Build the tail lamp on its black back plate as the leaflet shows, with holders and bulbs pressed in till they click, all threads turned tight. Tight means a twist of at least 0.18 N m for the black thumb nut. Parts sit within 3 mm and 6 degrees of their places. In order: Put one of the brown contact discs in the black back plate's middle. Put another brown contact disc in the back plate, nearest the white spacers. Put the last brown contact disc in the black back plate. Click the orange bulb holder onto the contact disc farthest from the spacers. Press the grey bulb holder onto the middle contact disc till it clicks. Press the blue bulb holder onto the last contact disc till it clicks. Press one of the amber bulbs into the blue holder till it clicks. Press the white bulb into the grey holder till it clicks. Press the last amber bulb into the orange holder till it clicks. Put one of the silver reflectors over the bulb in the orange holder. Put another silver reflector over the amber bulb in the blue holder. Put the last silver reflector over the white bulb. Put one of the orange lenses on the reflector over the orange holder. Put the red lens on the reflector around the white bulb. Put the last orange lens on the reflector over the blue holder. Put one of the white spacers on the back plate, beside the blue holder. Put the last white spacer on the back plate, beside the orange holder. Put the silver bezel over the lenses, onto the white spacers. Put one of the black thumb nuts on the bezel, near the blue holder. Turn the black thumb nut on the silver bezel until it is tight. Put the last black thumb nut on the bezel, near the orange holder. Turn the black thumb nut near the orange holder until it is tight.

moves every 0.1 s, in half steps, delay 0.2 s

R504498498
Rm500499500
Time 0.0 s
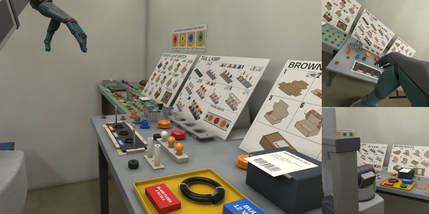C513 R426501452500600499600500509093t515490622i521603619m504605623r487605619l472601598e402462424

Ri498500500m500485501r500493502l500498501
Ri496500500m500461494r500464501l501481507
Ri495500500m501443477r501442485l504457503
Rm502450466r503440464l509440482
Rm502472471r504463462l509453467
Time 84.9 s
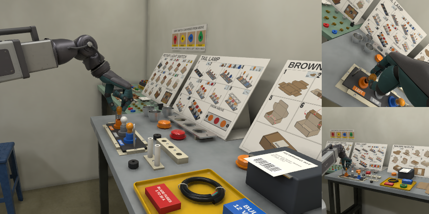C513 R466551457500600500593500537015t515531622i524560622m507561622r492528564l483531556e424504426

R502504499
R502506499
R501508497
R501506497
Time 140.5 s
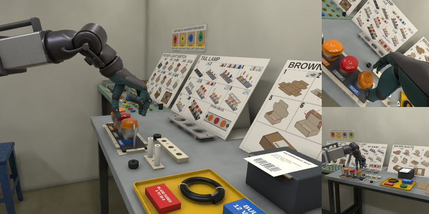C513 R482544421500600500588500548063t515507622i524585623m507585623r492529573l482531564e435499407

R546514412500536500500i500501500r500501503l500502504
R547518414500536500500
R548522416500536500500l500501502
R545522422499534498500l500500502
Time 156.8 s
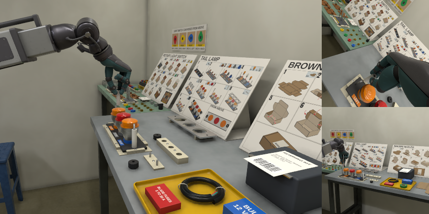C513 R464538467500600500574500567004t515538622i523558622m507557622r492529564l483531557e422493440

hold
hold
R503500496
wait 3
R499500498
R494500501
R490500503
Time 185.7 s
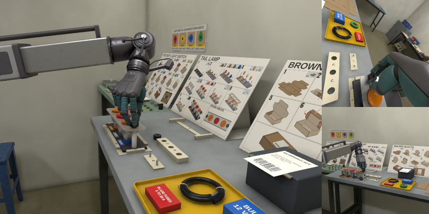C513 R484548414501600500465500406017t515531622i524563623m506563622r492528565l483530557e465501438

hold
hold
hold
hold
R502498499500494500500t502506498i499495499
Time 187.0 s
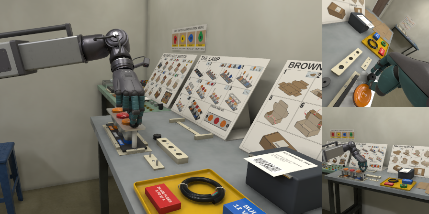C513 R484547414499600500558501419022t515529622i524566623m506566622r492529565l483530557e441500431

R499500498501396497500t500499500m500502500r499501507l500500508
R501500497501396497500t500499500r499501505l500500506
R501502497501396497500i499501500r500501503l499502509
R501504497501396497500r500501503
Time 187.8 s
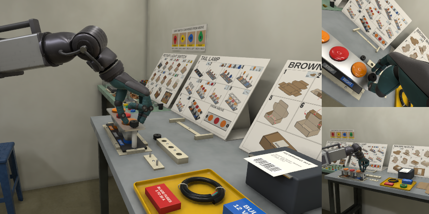C513 R484548414500600499580500559028t515526622i523569623m506569622r492531576l482532569e439501399

hold
hold
hold
hold
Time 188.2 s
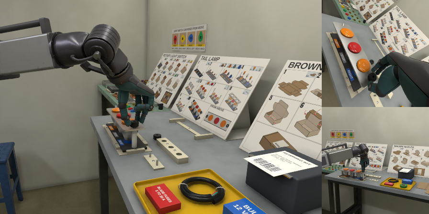C513 R484548414500600500561500579028t515526622i523569623m506569622r492531578l481532570e445502394

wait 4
Rt500502500i500497500m500498500
Rt500504500i500495500m500497500
Rm500497500
Rt500503501i500495500m500497501
Rt500499500i500495499m500497500
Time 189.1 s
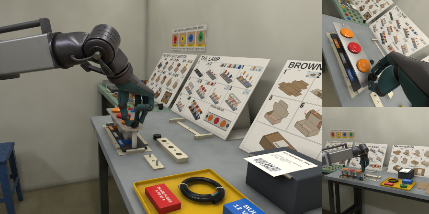C513 R484548414500600500562500579022t515529622i523565623m506567622r492531578l481532570e446502394

Ri500499500m500496500
R502502499m500495500
Rt500501500m501500500
Rt500507499i500497500m500498499r500500499l501500500
Rt501512497i499494499m500496498r500499496l501499497
Rm500494498l502499496
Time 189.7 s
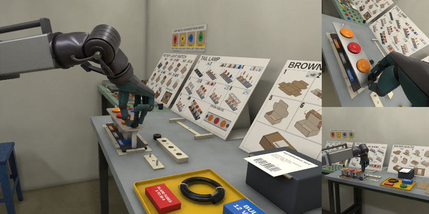C513 R484548414500600500562500579020t515529622i524564623m506564623r492531578l482532570e446502394

Rt500508498m500495498r500499496
R502500499500524500500r500499496l502500496
R500500500500566500500i500496499r500499496l501499496
R498500501500596500500r500499496l501499496
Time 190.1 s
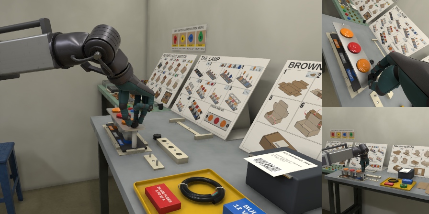C513 R484549414500600500567500574018t515530622i523563623m506563623r492530574l483531565e444502395

R500500500500604500500t502510497r500499496l501499496
R500500500500606500500t504511497i499496499m499494498r500499496l501500496
R501500502500608500500t504513496i499495499m499493497r500499496
R501500502499606498500t504512496r500499496l500500498
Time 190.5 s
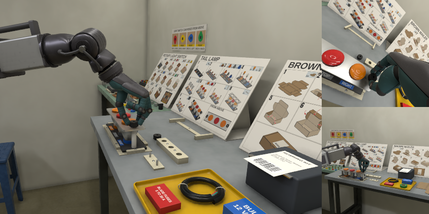C513 R484549413499600501600501507018t514530622i524563623m506564623r492529569l483530560e433502409

R501500502499606498500i499494498r500500496l500501498
R501500502500606500500
R503500501499608503500
R503500501499608503500
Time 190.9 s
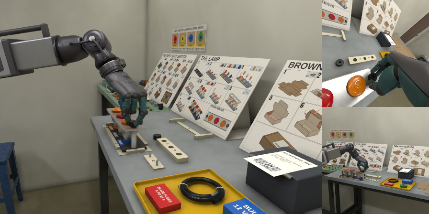C513 R484549414500600501574501433017t515531621i524563623m506563622r492528565l483531557e436502427

R503500501498606501500
R503500501499606503500
R503500501502608504500
R504500498499584503500
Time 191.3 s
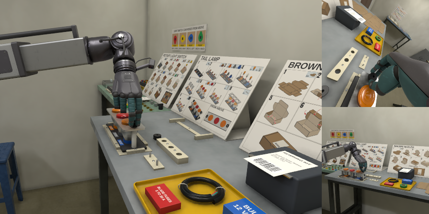C513 R484549414501600501503501400017t515531621i524563622m506563622r492529565l483531556e454501437

R502500499499540503500i498492498m500494498r500500498
hold
Rt503509497i498494499m500495499
Rt502507498i499495499m501497499
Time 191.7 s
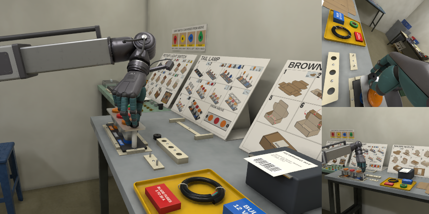C513 R484549414501600500465500406017t515531621i524563622m506563622r492529564l483531556e465501438

hold
R502500499i499494499
hold
hold
R502498499500496500500t501504499i499497499m500498499r500500499
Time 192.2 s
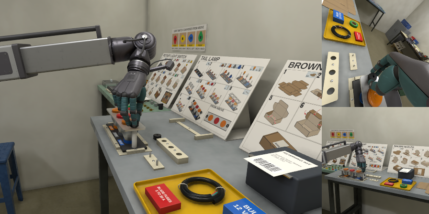C513 R484548414500600500466500406018t516531622i524563623m506564623r492529564l483531556e465501438

R502496499500482500500t500501500i500500499m500499500r500500499
R502496499500448500500t500499500i500501500m500501500r499500500
R500496500500414500500r499500500
R498494501500398500500t500499499i500501500m500501499r500500499
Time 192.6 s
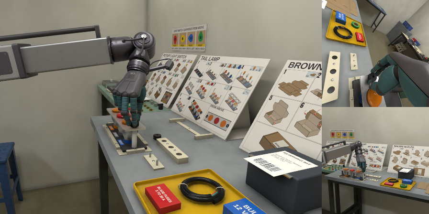C513 R484548414500600500477500403020t516529622i524564623m506564623r492529564l483531556e461501438

R499494498499396498500t500499500i500501500m500501500r501500500
R499496498499396498500t500497500i500503500m500503500
R499498498499396498500i500503500r500500503l500500502
R499500498501396497500t499498500i500503500r499499505l499500505
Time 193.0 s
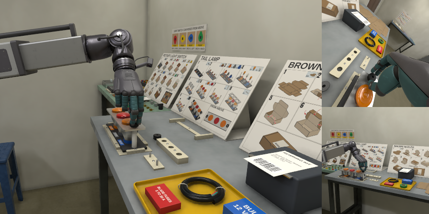C513 R484547414499600500550501413022t516528621i524566623m506566623r493529564l483531556e441500431

R499502498501396497500m500501500r499502509l499500509
R501502497501396497500m500501500r499502507l500501509
R501502497501396497500r499501504l500501505
R501504497502396499500r500501503l500501502
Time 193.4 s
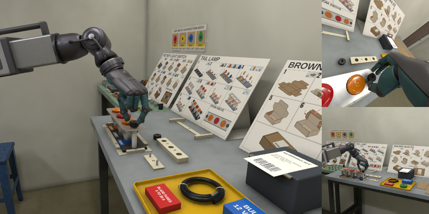C513 R484547414499600499597501475028t515526622i524569623m506569623r492529572l482531563e432501416

R503506496502396499500r500501503l500501502
R504504498503396501500l500501502
R504504498503402501500l500500504
R504502498503438501500
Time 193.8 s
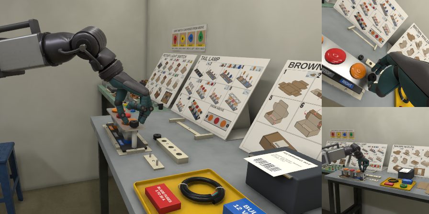C513 R484548414500600499586501551028t515526622i524569623m506570623r492531577l482532567e440501399

R501500497503478501500l500500501
Rl500500501
hold
Rt500501500i500499500m500498500
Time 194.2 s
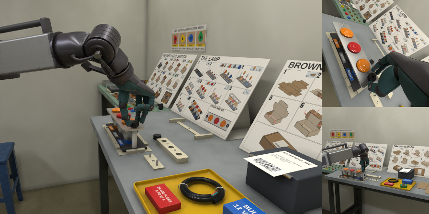C513 R484548414500600500561500579028t515526622i524569623m506570623r492531578l482532570e446501394

Rt500504500i500495500m500495500
hold
Rt500504500i500495500m500495500
Rt500503500i500495499m500495500
Rt500499500i500499500m500497500
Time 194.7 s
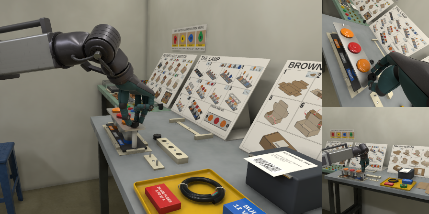C513 R484548414500600500561500579021t515529622i524565623m506565623r492531578l482532570e446501394

Rt500504499i499498500m500498499l501500500
Rt501510497i499495499m500496498r500499496l501500497
R502502499500508500500l502499496
R502502499500544500500t501510497i499495499m500495498r500499496
R500500500500584500500i499495499r500499496l502499496
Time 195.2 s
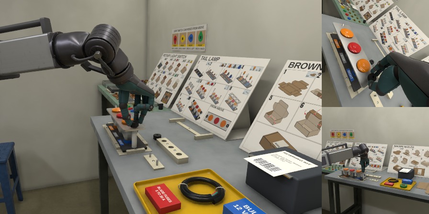C513 R484548414500600500562500578018t515530622i524564623m507563623r492531576l482532568e445502394

R498500501500602500500t501511497i499494499m499495498r500499496l501499496
R500500500500608500500t502512497i499493499m499494498r500499496l501499496
R501500502500608500500t503513496i499493498m499493497r500499496l501499496
R501500502499606498500r500499496l501500497
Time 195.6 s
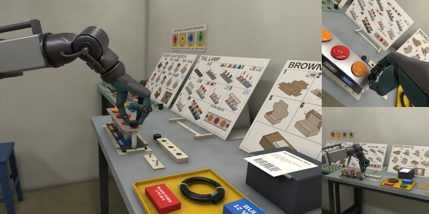C513 R484549414499600500596501527017t514531621i524564623m506563623r492529572l483530563e433502407

R501500502499606498500r500499496
R501502502500606500500r500499496l500501498
R503500501498606501500
R503500501498608501500
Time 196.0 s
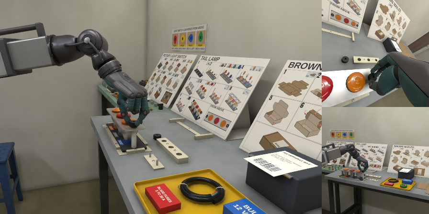C513 R484549414500600501586501449017t515531621i524563623m506563623r492528568l484530559e435502425

R503500501499608503500i498492499r500500497l500501499
R503500501499608503500
R503502501499608503500
R502502499499598503500
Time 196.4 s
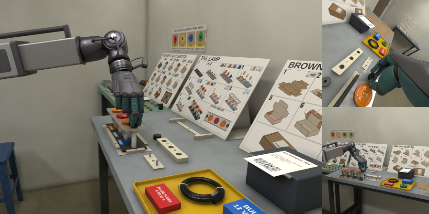C513 R484548414500600501522501402017t515531621i524564623m506563622r492528565l483531557e452501437

R502500499499562503500
hold
hold
hold
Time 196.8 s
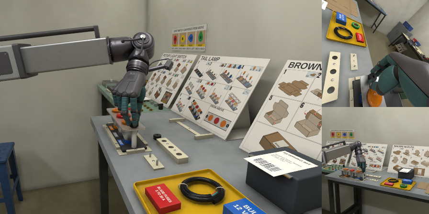C513 R484548414501600499465500406017t515531622i524563623m506563622r492528564l483531556e465501438

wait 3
Rt501512496m500494498r500501499
R502498499503494501500t501506498i499497499m500497499
R502496499503482501500t500499500i500501500m500501500r500499500
R500496500500448500500r500499500
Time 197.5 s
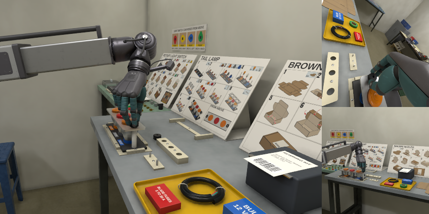C513 R484548414500600500466500406017t515531622i524563623m506563622r492528564l483531556e465501438

R500496500499414498500m500501500
R498494501499400498500t500499500i500501500m500501500
R499494498499396498500t500498500i500501500m500501500
R499498498499394498500t500496500i500504500m500504500
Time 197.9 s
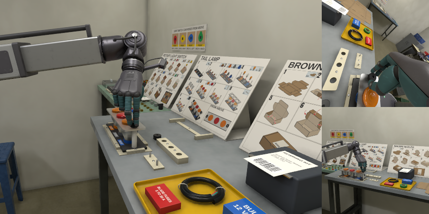C513 R484548414499600501512501401020t515530622i524565623m505565623r493527565l483531557e450500436

R499498498499394498500i500504500m500503500r500501501l500500502
R499498498501396497500i500504500r500500503l500499505
R499500498501396497500m501501500r499502507l500499507
R501502497501396497500r499501506l500500506
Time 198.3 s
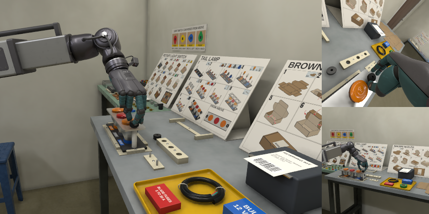C513 R484547414498600500580501440027t515526622i524569623m505568623r493528566l483531557e434500424

R503504496501396497500i500500499r499501504
R503504496502396499500m500501500r500501503l500500502
R503504496502396499500i500499500r500501503l500500502
R504504498502394499500r500501503l500501502
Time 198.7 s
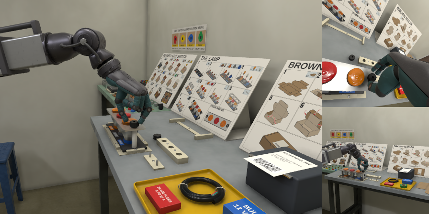C513 R484548414499600499599501514028t515526622i524570623m506569623r492529573l483531564e434501407

R504504498503402501500r499502504l500502506
R503502496504438500500
hold
R500500500
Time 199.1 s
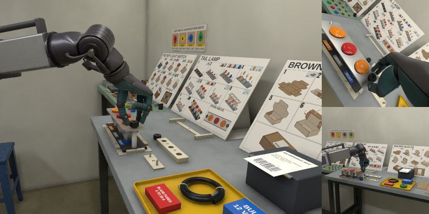C513 R484548414500600499565500576028t515526622i524569623m506570623r491531577l482532568e445501394

Rl500500501
Rt500501500i500497500m500498500
Rt500504500i500494500m500495500
Ri500493499m500495500
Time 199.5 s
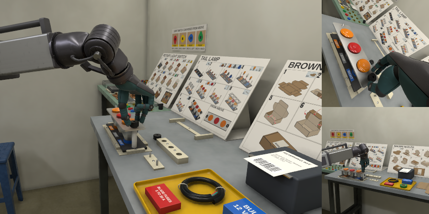C513 R484548414500600501562499579028t515526622i524569623m506569623r491532579l482532570e446502394

Rt500504500i500493499m500495500
Rt500503500i500497499m500495500
Rt500499500i500501500m500499500
Rt500505499i499499500m500498499r500499498
Rt501510497i499496499m500496498r501499496l501499497
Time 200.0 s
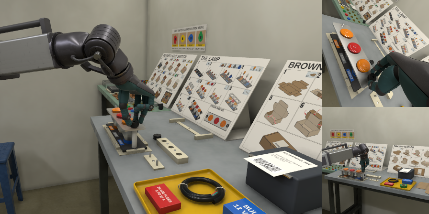C513 R484548414500600501562499579020t515528622i524564623m506564623r491532579l482532570e446502394

R500502500500506500500t500507498i499497499m500497498l501499496
R500502500498544501500t500507498i499496499m500496498r500499496l502499496
R500500500499584503500t501508497r500499496l501499496
R500500500500604500500t502509497i499495499m500495498r500499496l501499496
R500500500499608498500t503510497m499494498r500499496l501499496
